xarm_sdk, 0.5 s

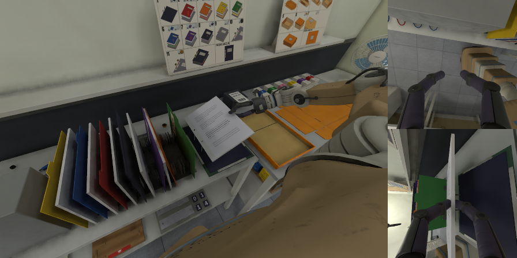R 399 -509 164, 60 65 -46, -14 -49 -86, 0, tips 0 -9 145, 0 8 146. L 318 409 348, 0 0 -100, 0 -100 0, 30, tips 0 24 146, 0 -23 147. Base. Head -37 46. Camera 82 -49 604, 56 -41 -72, -60 -80 0
right.set_servo_cartesian([398.6, -509.0, 164.0, -118.1, -11.6, -36.4])
right.set_gripper_position(3)
right.move_thumb(0.0, -8.7, 144.7)
right.move_index(0.0, 8.4, 145.7)
left.set_servo_cartesian([318.4, 409.0, 347.6, -179.9, 0.1, 0.0])
left.set_gripper_position(201)
left.move_thumb(0.0, 23.6, 145.9)
left.move_index(0.0, -22.8, 146.7)
base.move(0.0, 0.0, 0.0)
head.move(-36.6, 45.9)

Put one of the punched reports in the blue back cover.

right.set_servo_cartesian([396.0, -522.8, 123.2, -117.8, -10.1, -37.2])
right.set_gripper_position(0)
right.move_thumb(0.0, 11.6, 133.4)
right.move_index(0.0, -22.2, 127.1)
left.set_servo_cartesian([318.2, 408.9, 347.7, -179.9, 0.1, 0.0])
left.set_gripper_position(204)
left.move_index(0.0, -23.2, 146.8)
head.move(-36.4, 45.8)
